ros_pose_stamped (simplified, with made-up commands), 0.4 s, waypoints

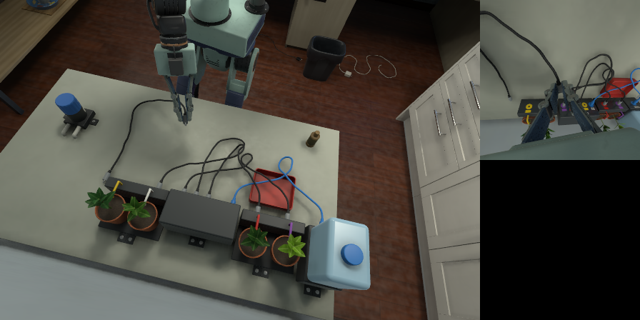R 428 102 133, 36 20 -91, -50 87 0, 12. Base. Camera 790 371 703, -45 -10 -89, -37 93 8
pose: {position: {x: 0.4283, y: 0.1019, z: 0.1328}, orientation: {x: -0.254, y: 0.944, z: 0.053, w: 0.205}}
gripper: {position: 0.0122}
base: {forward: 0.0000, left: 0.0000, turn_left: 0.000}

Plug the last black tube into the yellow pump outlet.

pose: {position: {x: 0.4305, y: 0.1562, z: 0.1285}, orientation: {x: -0.181, y: 0.961, z: 0.042, w: 0.203}}
gripper: {position: 0.0005}
base: {forward: 0.0002, left: 0.0000, turn_left: 0.000}
